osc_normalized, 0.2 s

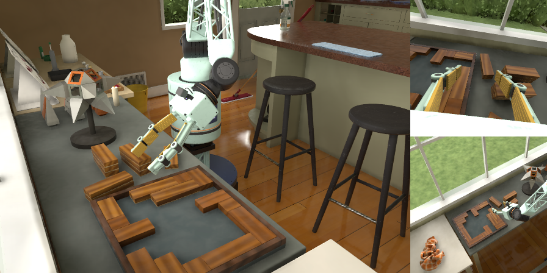R 738 -585 96, 2 -81 -59, -100 -2 -1, 109. Base. Camera 1561 -887 581, -77 47 -44, 53 85 -2

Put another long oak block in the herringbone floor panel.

[-0.259, -0.112, 0.019, -0.013, 0.003, 0.015, -0.61, 0.000, 0.000, 0.000]
